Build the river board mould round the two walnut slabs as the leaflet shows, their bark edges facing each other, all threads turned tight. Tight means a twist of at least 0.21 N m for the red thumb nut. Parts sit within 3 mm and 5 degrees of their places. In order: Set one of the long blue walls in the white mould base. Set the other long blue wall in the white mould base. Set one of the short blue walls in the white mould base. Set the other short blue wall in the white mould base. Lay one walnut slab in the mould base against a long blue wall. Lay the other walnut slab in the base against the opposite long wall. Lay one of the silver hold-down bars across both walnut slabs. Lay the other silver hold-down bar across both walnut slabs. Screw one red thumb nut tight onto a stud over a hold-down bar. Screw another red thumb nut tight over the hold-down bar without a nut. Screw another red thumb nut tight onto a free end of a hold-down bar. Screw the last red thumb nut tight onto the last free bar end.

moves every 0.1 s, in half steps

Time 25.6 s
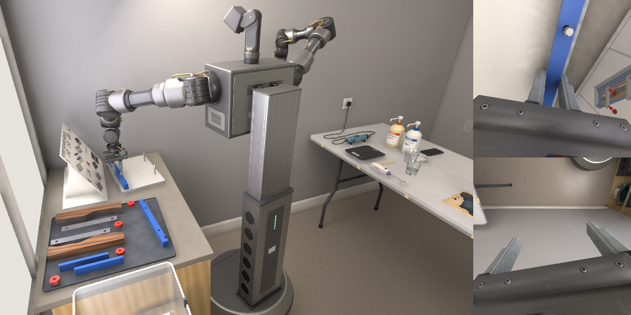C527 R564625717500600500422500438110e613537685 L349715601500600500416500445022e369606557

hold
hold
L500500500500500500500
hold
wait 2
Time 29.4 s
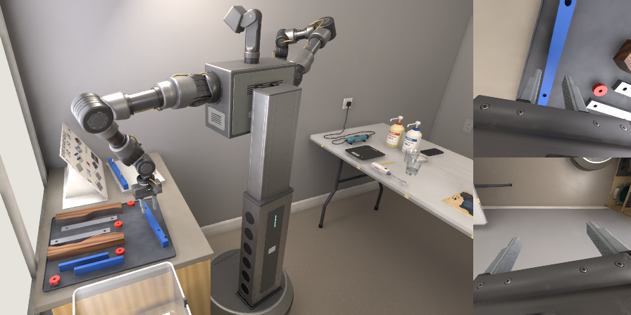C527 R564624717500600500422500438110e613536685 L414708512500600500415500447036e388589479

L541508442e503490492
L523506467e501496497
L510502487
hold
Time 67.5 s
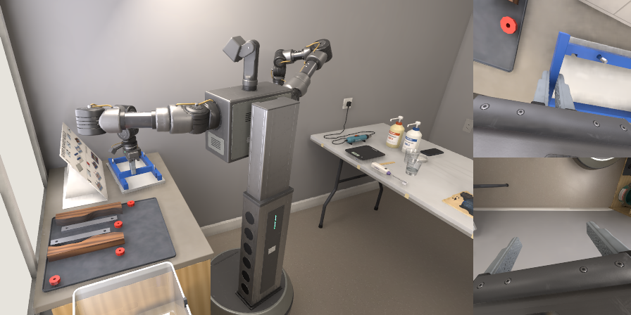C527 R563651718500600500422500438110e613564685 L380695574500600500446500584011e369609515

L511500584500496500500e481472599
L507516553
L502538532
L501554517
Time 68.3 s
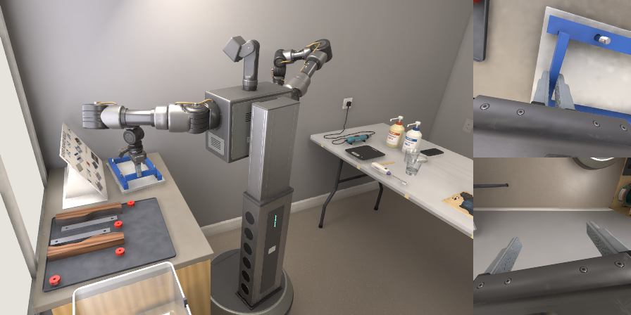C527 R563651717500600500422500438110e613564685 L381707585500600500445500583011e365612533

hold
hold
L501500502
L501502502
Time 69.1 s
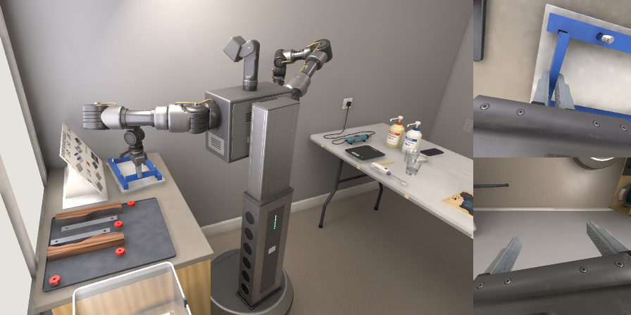C527 R564651717500600500422500438110e613564685 L382709585500600500445500583011e365613534

L500512500
L500512500
L500512500
L500510500
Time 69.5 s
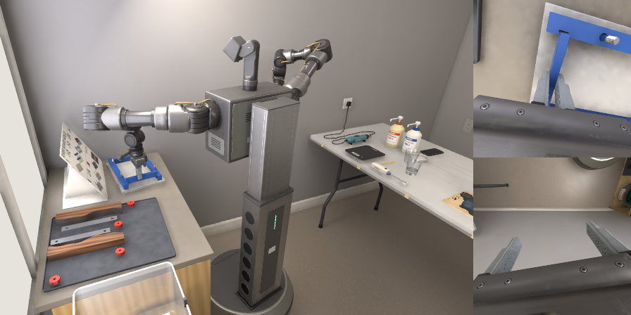C527 R564651717500600500422500438110e613564685 L382711585500600500445500583011e365614534

L500512500
L500512500
L500512500
L500510500
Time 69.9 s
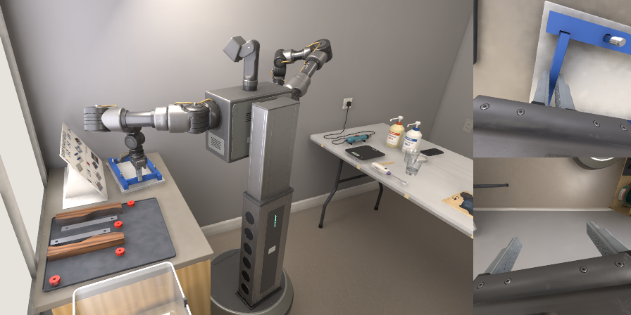C527 R564651717500600500422500438110e613564685 L382714585500600500445500583011e365615535

L500510500
L500512500
L500512500
hold
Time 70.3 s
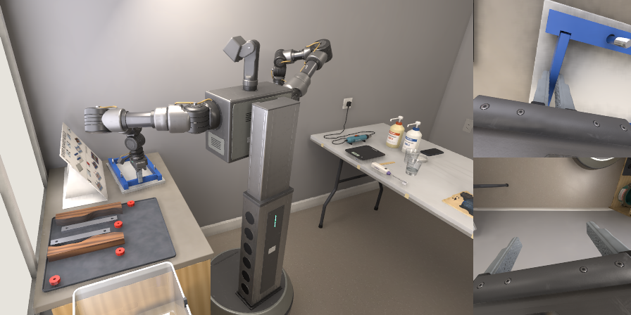C527 R564651717500600500422500438110e613564685 L382716585500600500445500583011e365617535

L500500500
hold
hold
hold
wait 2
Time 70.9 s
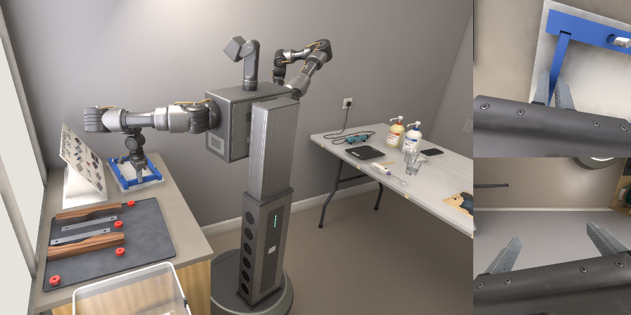C527 R564651717500600500422500438110e613564685 L382716585500600500445500583011e365617535

L500500500500500500515
hold
hold
hold
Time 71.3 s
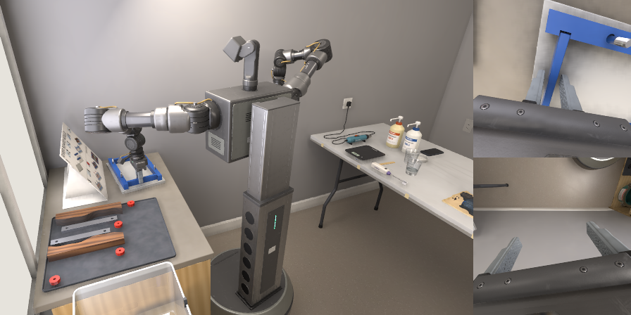C527 R564651717500600500422500438110e613564685 L382716585500600500445500583026e365617535

L499498498
L499478498
L499456498500500500540
L501434497500500500540
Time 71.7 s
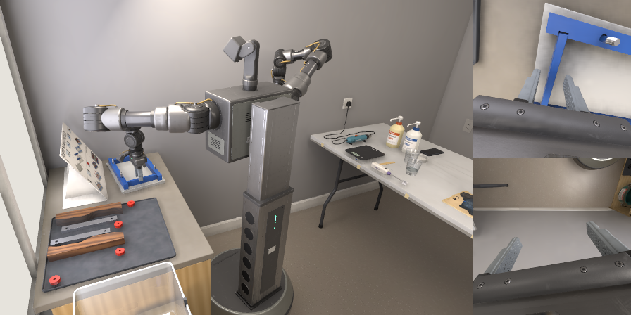C527 R563651717500600500422500438110e613564685 L382710585500600500445500583047e365615534

L502428488500500500530
L498442479
L496464465500502500500
L494486440500502500500
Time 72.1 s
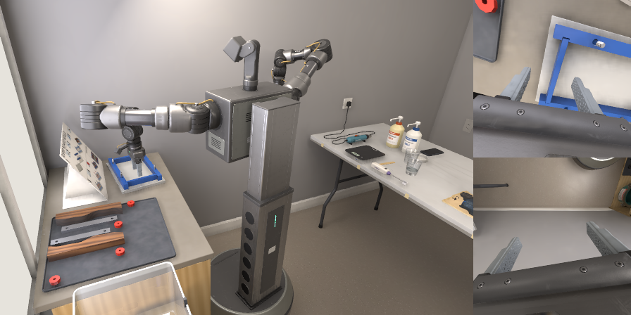C527 R564651717500600500422500438110e613564685 L381700580500600500445500584070e366610528

L491494417503504501500
L489500392503504501500
L489500375503506501500
L487502366503506501500
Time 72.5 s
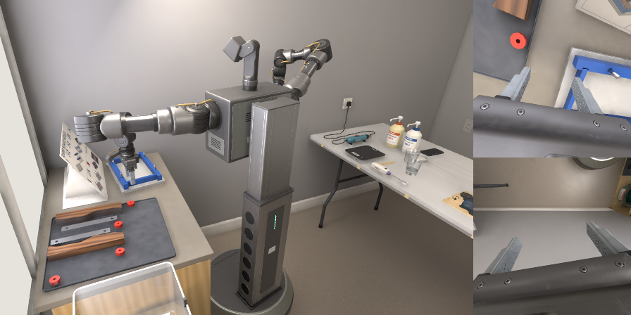C527 R563651717500600500422500438110e613564685 L379700559499600502448498585070e372612505

L487504365503506501500
L487506366503506501500
L487508366503506501500
Re502500499 L487512366503506501500e603496389
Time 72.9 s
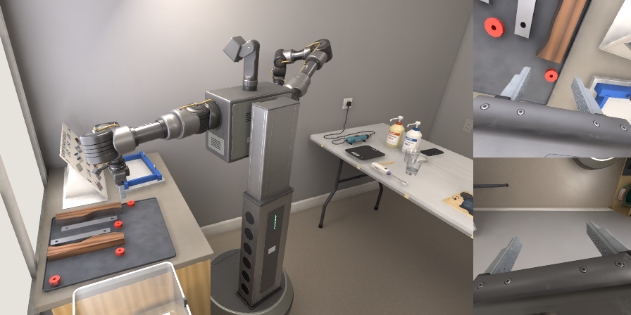C527 R564651717500600500422500438110e613564685 L376701533499600505452495587070e390616477

Re502500499 L487512365503506503500e600470408
L486512363502506504500e597460420
L484512364502506504500
L487516366503506503500
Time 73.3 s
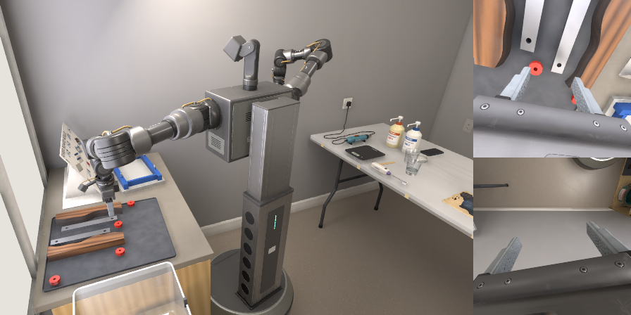C527 R564651717500600500422500438110e613564685 L374704506497600507455493589070e409611460

L487518366503506503500
L489518375503506501500e562496467
L488516388501506502500
L490512415501504502500
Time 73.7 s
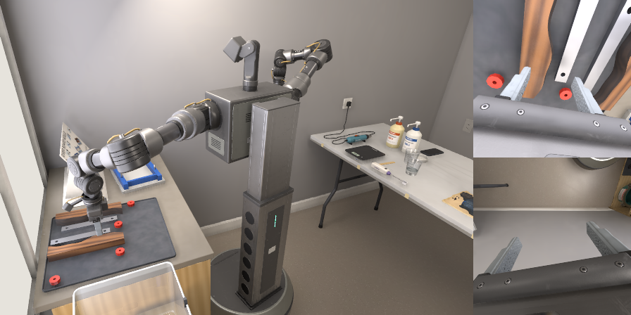C527 R564651717500600500422500438110e613564685 L371707482497600509459491591070e422609454

L493508438501504502500
L497504467
L499502487
hold
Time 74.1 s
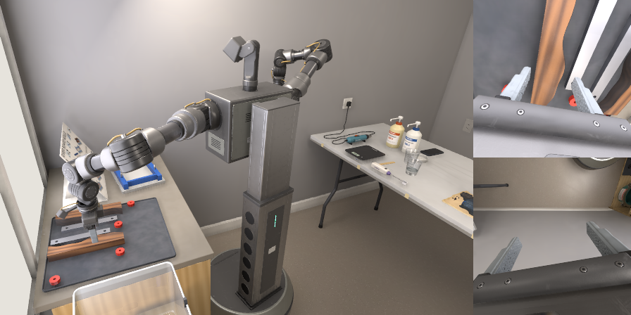C527 R564651717500600500422500438110e613564685 L371708476496599509460490591070e424609453

hold
L501516502
L501532502
L501540502
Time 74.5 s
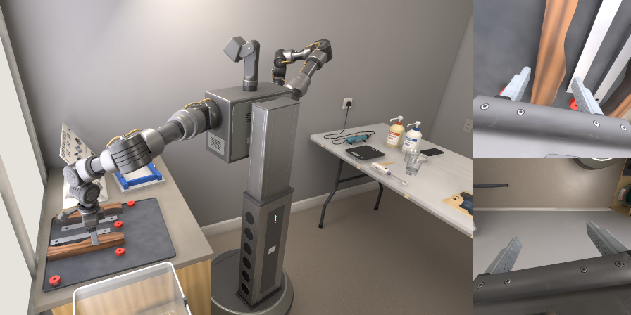C527 R564651717500600500422500438110e613564685 L371712476496599509460490591070e423610453

L499538503
L500534500e492522501
L500528500498500501460
L500518500500500500460
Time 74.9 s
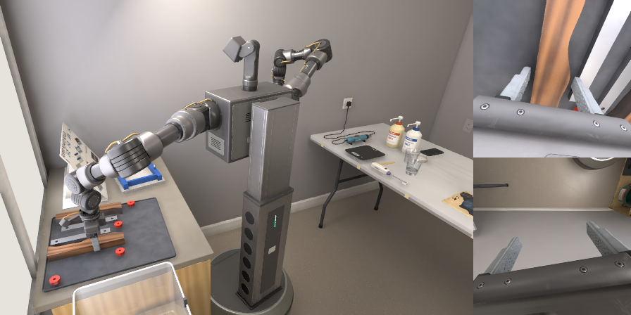C527 R564651717500600500422500438110e613564685 L371718476496600509460490591070e421614454

L500508500500500500460
L500502500500500500460
L500500500500500500490
L500500500500500500490
L500496500500500500490
L500476500
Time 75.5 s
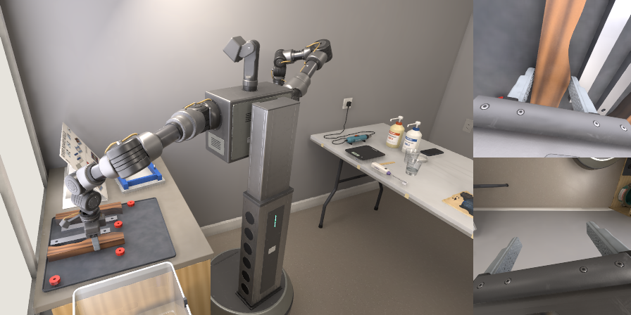C527 R564651717500600500422500438110e613564685 L371719476496600509460490591057e421614454

L501452502
L503432507501504502500
L505426513499510503500
L510442528498520501500e511474495
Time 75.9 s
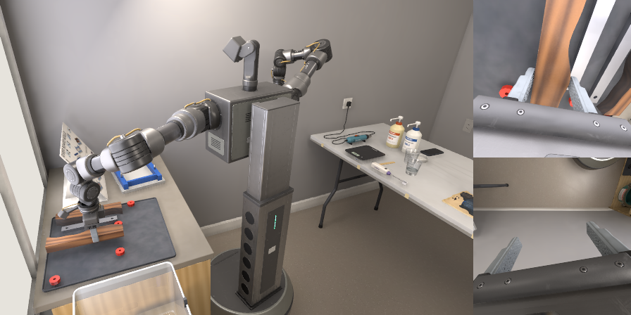C527 R564651717500600500422500438110e613564685 L371708478496599509463490592057e424608453

L516464548498532501500e502488499
L521478576499550503500
L526482598497566503500
L528480618497576503500
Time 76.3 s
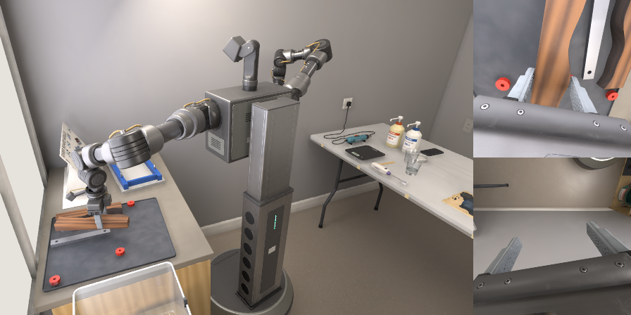C527 R563651717500600500422500438110e613564685 L375702491497600509493491599057e422605454

L527480632497580503500e432504535
L522482636499576503500e418514547
L515482639501572502500e407520558
L507484636500564500500e398522571
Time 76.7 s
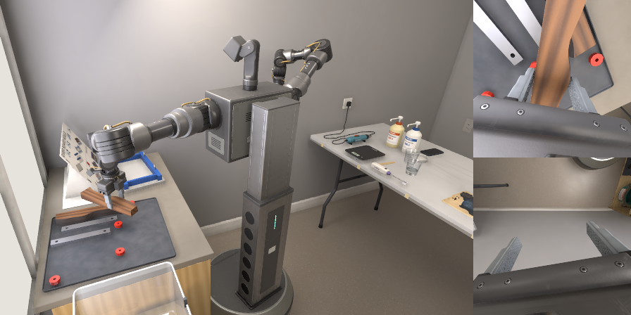C527 R564651717500600500422500438110e613564685 L380698517500600508544493590057e407607462

L499486637500556500500e393528591
L488488637500546500500
L482490638500538500500
L474490639500532500500
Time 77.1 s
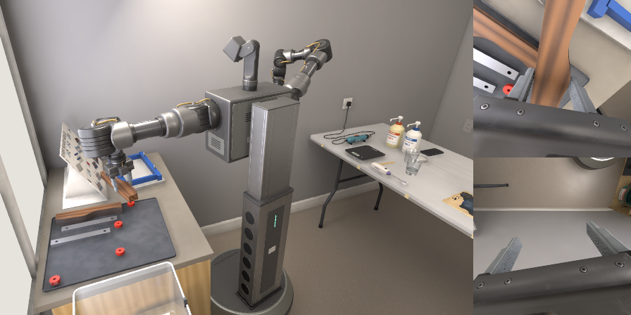C527 R563651717500600500422500438110e613564685 L378696543503600507571493570057e386612482

L471492638501526497500
L470494636501520497500e431514629
L470496636501516497500e441498633
L470494634500512500500e451476636
